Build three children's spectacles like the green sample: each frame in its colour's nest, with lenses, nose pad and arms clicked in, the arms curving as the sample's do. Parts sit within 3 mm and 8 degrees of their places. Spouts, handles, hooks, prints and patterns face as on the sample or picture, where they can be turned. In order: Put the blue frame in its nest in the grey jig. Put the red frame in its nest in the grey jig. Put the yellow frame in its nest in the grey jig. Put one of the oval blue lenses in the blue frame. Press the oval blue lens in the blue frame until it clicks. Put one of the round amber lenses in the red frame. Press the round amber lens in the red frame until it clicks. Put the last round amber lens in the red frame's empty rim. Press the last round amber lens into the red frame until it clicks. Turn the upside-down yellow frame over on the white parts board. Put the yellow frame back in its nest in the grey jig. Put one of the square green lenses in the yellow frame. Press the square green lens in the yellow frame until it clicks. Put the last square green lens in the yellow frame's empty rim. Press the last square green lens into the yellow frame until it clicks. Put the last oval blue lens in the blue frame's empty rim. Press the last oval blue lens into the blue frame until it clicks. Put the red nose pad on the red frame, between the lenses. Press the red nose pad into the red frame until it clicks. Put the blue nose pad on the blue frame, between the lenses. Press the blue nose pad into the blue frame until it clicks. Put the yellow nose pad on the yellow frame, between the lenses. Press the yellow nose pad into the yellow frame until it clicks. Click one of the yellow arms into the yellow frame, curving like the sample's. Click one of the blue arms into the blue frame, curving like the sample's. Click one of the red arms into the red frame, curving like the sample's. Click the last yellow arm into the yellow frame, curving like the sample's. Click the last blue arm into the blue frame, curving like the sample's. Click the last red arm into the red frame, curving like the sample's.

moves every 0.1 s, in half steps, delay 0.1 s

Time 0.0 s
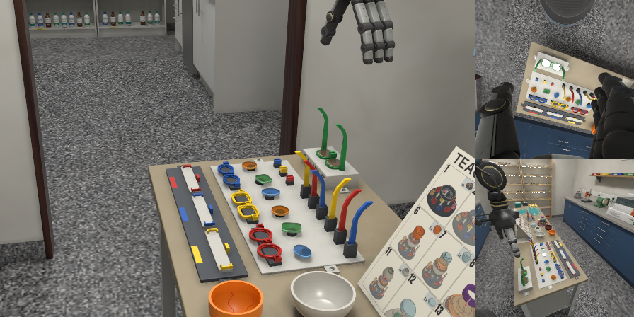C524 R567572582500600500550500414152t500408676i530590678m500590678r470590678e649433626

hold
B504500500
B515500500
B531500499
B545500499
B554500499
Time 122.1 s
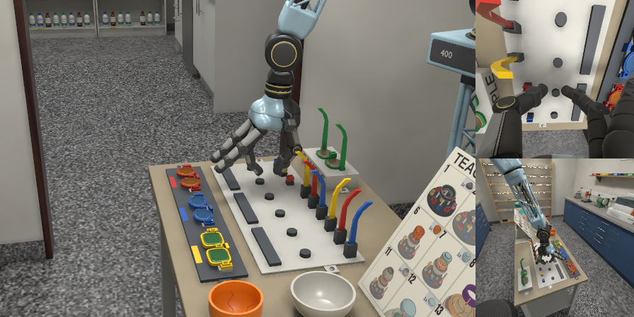C524 R525640561492600498403492476025t500475676i530625656m500523678r470623659e578465567

R564504532498500500500e504480532
R538510522e496494522
R520514510e492504510
Re494506502
R502504500
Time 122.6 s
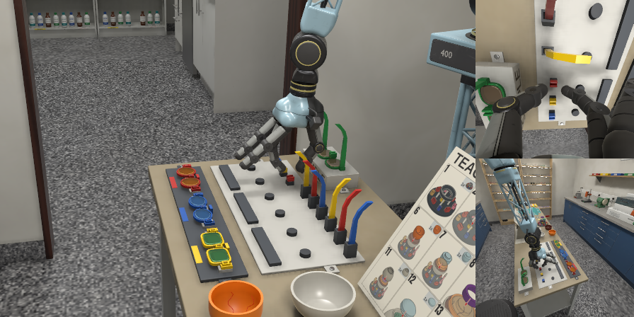C524 R535642566492600498403492476025t500475676i530625657m500523678r470623659e578463572

hold
R500502500
hold
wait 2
R500506498
R500514498
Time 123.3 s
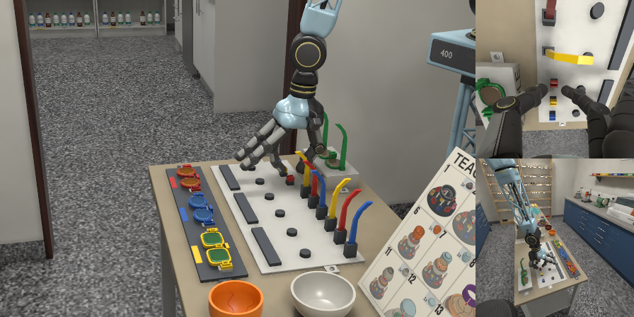C524 R535642566492600498403492476025t500475676i530625657m500523678r470623659e577464572

R500522498
R500524500
R500520500
R500516502500500502500
hold
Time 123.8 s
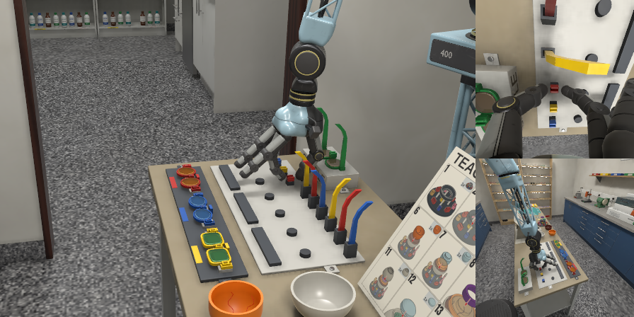C524 R535647566493600498403492476025t500475676i530625657m500523678r470623659e574467572

hold
hold
Rt500502500m500499500
Rt500506500m500496500
hold
Rt500505500m500496500
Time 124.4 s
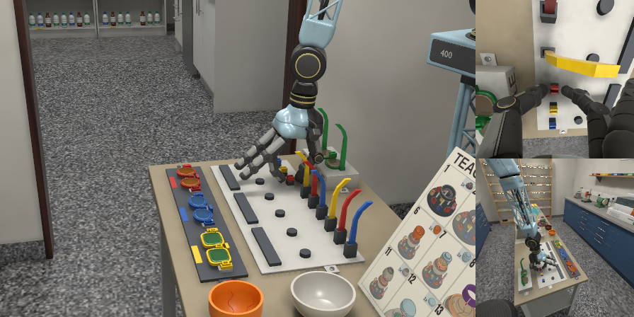C524 R535648566492600498403491476022t500476676i530625657m500522678r470623659e573468572

Rt500501500m500499500
Rt500505498i500498502m500494498r500501499
Rt500509496i500495505m500487495r500497502
Rt500512495i500491508m500483493r500493506
Ri500491507r500491507
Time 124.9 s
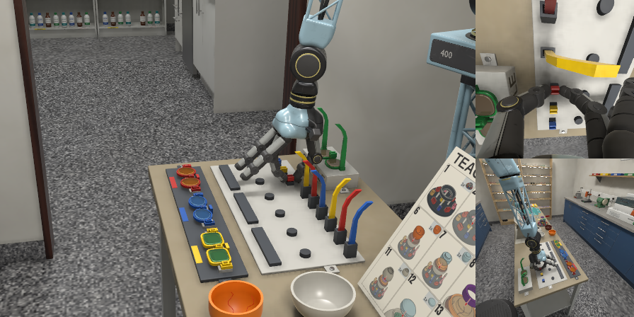C524 R535648566492600498403491476012t500482675i530622659m500517677r470619662e573468572

Ri500492506r500493505
Ri500492506r500494504
Ri500492505r500495504
Ri500492505r500494504
R500498500
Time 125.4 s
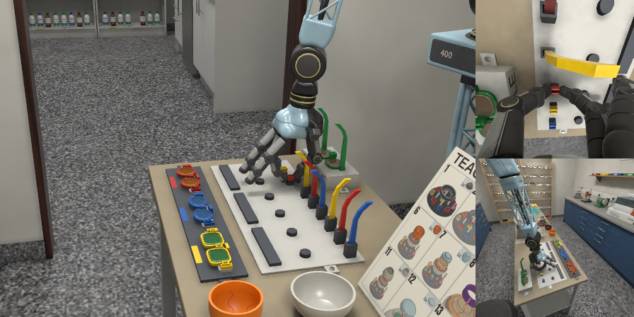C524 R535648566492600498403491476012t500482675i530607670m500517677r470608670e573468572

R500490500i500493504
R494482500i500493504
R476480500
R450482502
R422488502i500497501
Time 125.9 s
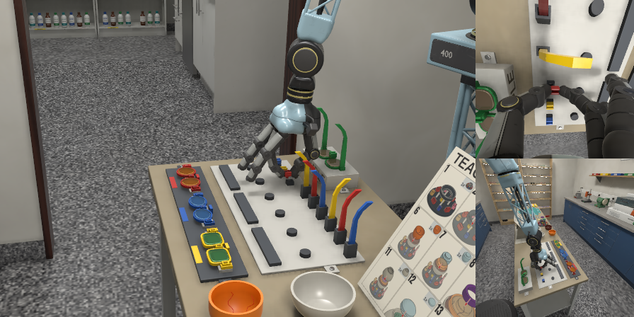C524 R530644566492600498403491476012t500482675i530600674m500517677r470605672e575466572

R402490502
R392492502
R388490502i500497501
R390492502
R390490502
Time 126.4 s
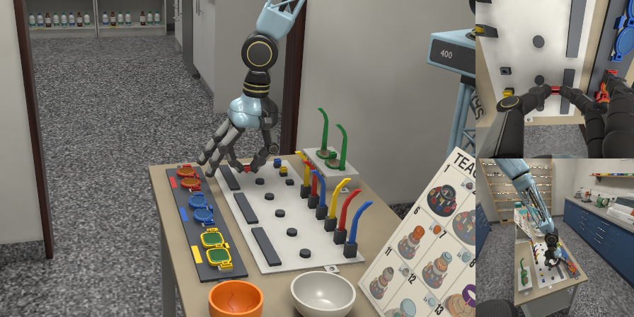C524 R506642566492600498403492476012t500482675i530596676m500517677r470605672e571473570

R392492502
R394492504
R408496504
R428500502
R456506500
